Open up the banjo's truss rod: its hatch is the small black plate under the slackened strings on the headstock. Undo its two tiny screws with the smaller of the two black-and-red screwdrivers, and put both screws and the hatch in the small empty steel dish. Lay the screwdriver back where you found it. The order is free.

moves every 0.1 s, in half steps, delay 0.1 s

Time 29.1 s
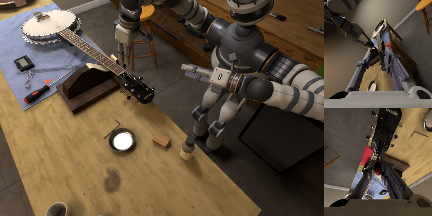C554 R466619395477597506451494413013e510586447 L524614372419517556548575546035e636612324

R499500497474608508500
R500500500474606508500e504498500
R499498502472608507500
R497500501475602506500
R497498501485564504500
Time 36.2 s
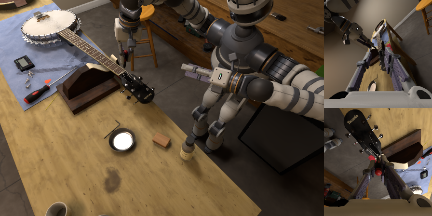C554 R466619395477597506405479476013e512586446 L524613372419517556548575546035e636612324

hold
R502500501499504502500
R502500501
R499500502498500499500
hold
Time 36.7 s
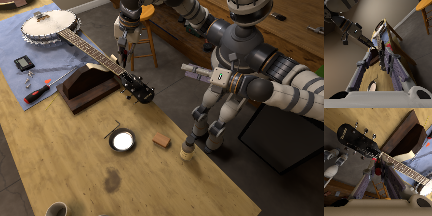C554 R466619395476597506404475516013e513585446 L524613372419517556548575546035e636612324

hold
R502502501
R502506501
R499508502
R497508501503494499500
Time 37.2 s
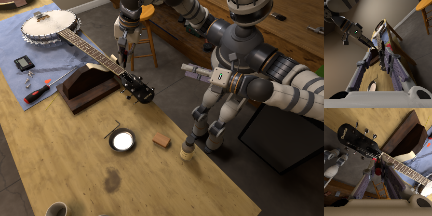C554 R466619395477597506404476516013e512585447 L524613372419517556548575546035e636612324

R497506501511458496500
R497506501520416494500
R499506502525396494500
R500506500528392493500e488510506
R500506500528392493500
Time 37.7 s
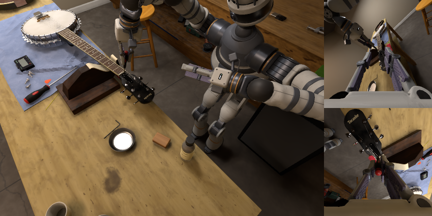C554 R467620395477597505408480465013e512585448 L525613372419517556547575546035e636612324

R499506502526392492500
R499506502526392492500
R497506501527392491500
R495506502527390491500
R496506503526390492500e484510506
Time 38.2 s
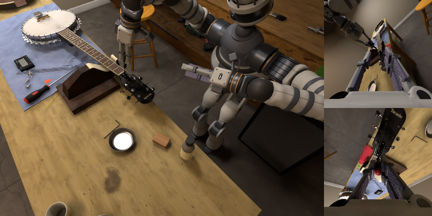C554 R467620396476597506479501402013e510586449 L525613372419517556548575546035e636612324

R497506501526390492500
R498506499528392493500
R498506499528390493500
R497506501526390492500
R496504500527392491500
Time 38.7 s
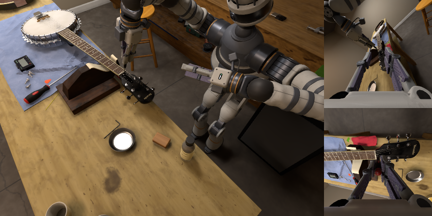C554 R467620396476597506570522432013e508588449 L525613372419517556548575546035e636612324

R496504500527392491500e491514496
R498506499528390493500
R497506501526390492500
R497506501526392492500
R496504498527392491500
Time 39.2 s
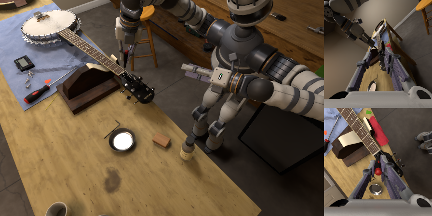C554 R466619396476597506594522526013e506589449 L525613372419517556548575546035e636612324

R499506497528392493500e491510491
R499506497528390493500
R498504499526390492500
R496504498527392491500
R499506497528392493500
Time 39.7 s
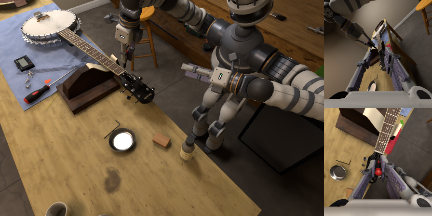C554 R466619396476597506539504592013e506591449 L525613372419517556547575546035e636612324

R499506497528392493500
R498504499526392492500e493510501
R498504499524396492500
R499498497516434494500
R500494500504482497500
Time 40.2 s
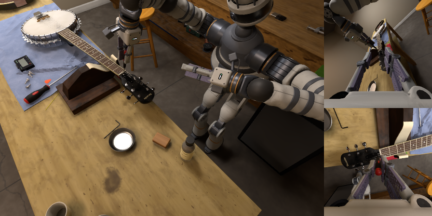C554 R466619395477597506438480576013e505592447 L524613372419517556548575546035e636612324

R500494500490538502500
R500496500481582507500
R502500501476604508500
R499500502474608508500e497498505
R500500504472608507500
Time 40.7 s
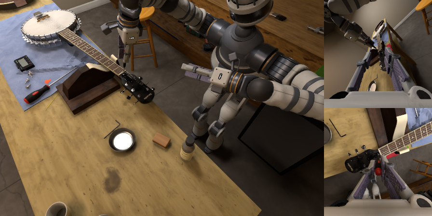C554 R466618395476597506472487595013e506591447 L524613372419517556548575546035e636612324

R499500502473608505500
R500502500475608506500
R500500500475608506500
R502500501474608508500e498500504
R504500502474606508500
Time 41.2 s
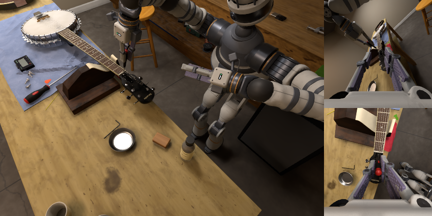C554 R466618396477597506557508582013e507590447 L524613372419517556547575546035e636612324

R501502503475606506500
R500500500475608506500
R501500498475608506500
R503500499474608508500
R502500501474606508500e502496505
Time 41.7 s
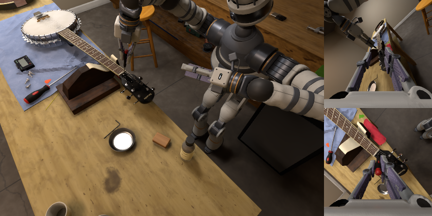C554 R466619396477597507597524494013e508589447 L524613372419517556548575546035e636612324

R501500503472608507500
R500502500473608505500
R501500498475608506500
R503500499474606508500e502496501
R501500498474608508500
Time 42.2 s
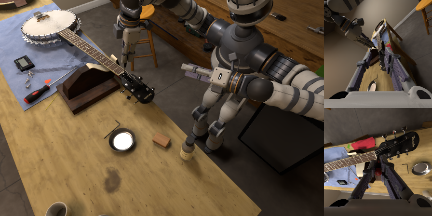C554 R467619396477597506536515408013e509588448 L524613372419517556548575546035e636612324

R500500500472608507500
R499500497475606506500
R499500497475608506500
R499500497474608508500e503498499
R498498499474606508500
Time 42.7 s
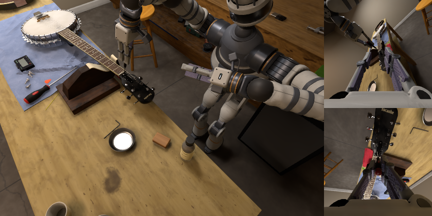C554 R467619395477597506451494413013e511587447 L524613372419517556547575546035e636612324

R498500499474606508500
R500502500474606508500
R499498497477600507500
R499498502483564503500
R500500500495524502500
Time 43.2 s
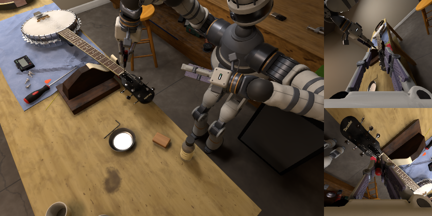C554 R467618395477597506403476505013e513585446 L524613372419517556548575546035e636612324

R500500500
R500500500500500500500
hold
hold
R500502500
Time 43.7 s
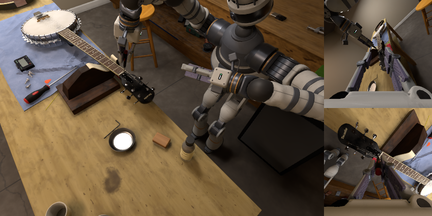C554 R466619395477597506404476516013e513585446 L524613372419517556548575546035e636612324

R500506500
R497508501
R499508502502494501500
R499506502510456498500e489504508
R499506502520416494500
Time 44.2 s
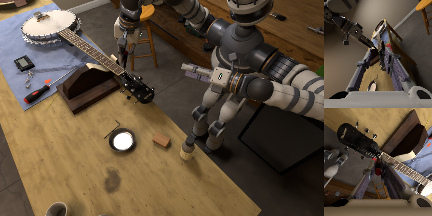C554 R466619395476597506404476514013e512585447 L525613372419517556547575546035e636612324

R497506501527396491500
R497506501527394491500
R498506504526390492500
R497506501526392492500e486508507
R497506501528392493500
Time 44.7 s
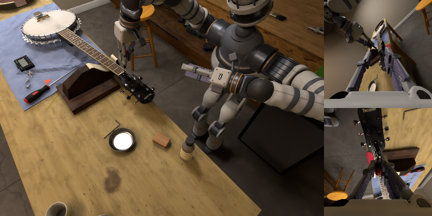C554 R467619395477597506422485439013e511586448 L525613372419517556548575546035e636612324

R498506499528390491500
R499506502526390492500
R497506501526390492500
R496504500527392491500e489514499
R496504498528390491500
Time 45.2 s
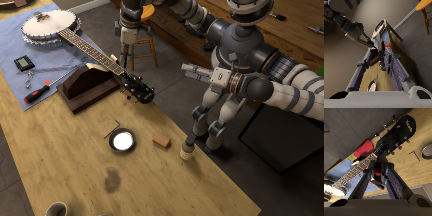C554 R467619396476597506518510402013e509587449 L525613372419517556548575546035e636612324

R497506501526392492500
R497506501526390492500
R497504501526390492500
R498506499528390493500e492510498
R497504501526392492500
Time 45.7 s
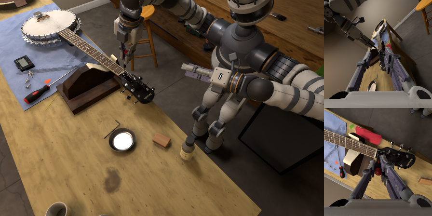C554 R466619396477597506587524456013e507588449 L525613372419517556547575546035e636612324

R497504501526392492500
R497504501526390492500
R499506497528392493500
R499506497528392493500e493510492
R499504497528390493500
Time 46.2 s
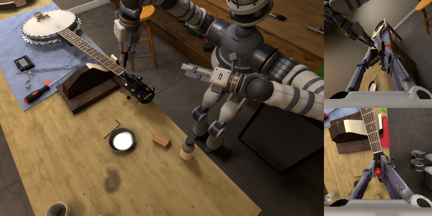C554 R466619396476597505583517553013e506590449 L525613372419517556548575546035e636612324

R496504498527390491500
R496504498527392491500
R498504499526392492500
R500504500525392494500
R498504499526390492500
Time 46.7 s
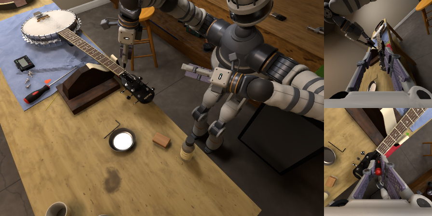C554 R466619395477597506501494600013e506591447 L524613372419517556548575546035e636612324

R501504498525398494500
R500498500515434496500
R501494498505480498500
R502494501490538502500
R502498501480582506500
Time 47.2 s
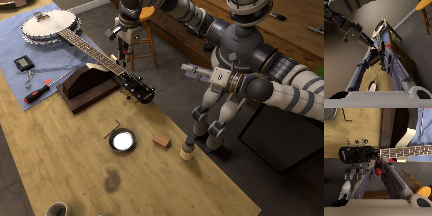C554 R466619395477597506431479570013e506591447 L524613372419517556548575546035e636612324

R499498502475604506500
R498500499475608506500
R498500499475608506500e499504497
R500500500474608508500
R499502502474608508500
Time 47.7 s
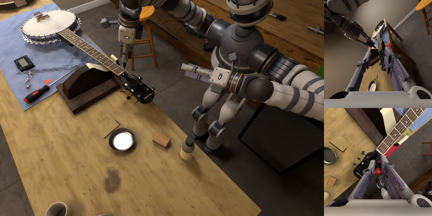C554 R466618395477597506512496599013e507590447 L524613372419517556548575546035e636612324

R499502502475608506500
R502500501475606506500
R502500501474606508500
R502500501474608508500
R501500503472608507500e498496504
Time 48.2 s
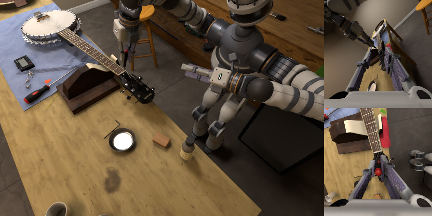C554 R466618396476597506588518544013e508589448 L524613372419517556548575546035e636612324

R499500502473608505500
R500500500475608506500
R503498499475608506500
R503500499474606508500
R503502499474606508500e501496503
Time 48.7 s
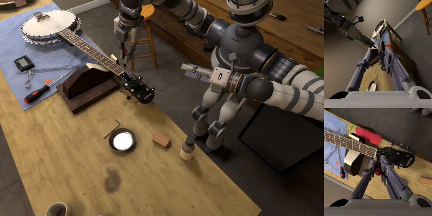C554 R466618396477597506581523446013e509587447 L524613372419517556548575546035e636612324

R502502501472608507500
R500500500473608505500
R499500497475608506500
R499500497475606506500
R501500498474606508500e504496502
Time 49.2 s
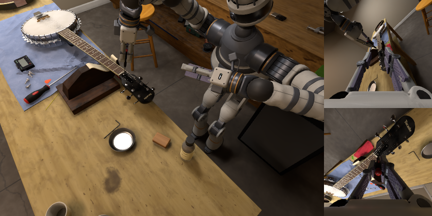C554 R467618396477597506497506400013e511586447 L524613372419517556548575546035e636612324

R500498500474606508500
R501500498474608508500
R500500500472608507500
R500500500474608508500
R498498499475608506500e505502494
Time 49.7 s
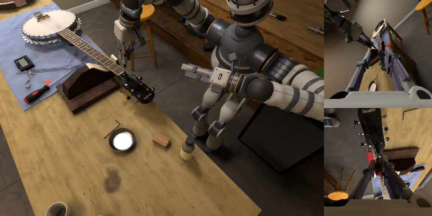C554 R467619395477597506416483448013e513585447 L524613372419517556548575546035e636612324

R498500499475602506500
R498500499485564504500
R500500500495524502500
hold
hold
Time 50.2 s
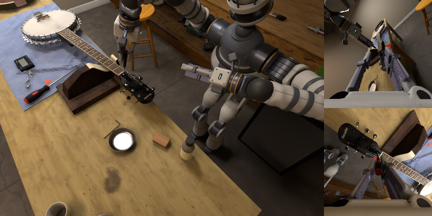C554 R467618395477597506404476515013e514585445 L524613372419517556548575546035e636612324

R499504502500500500500
R499506502
R497508501
R497506501500494500500
R500506500510458498500
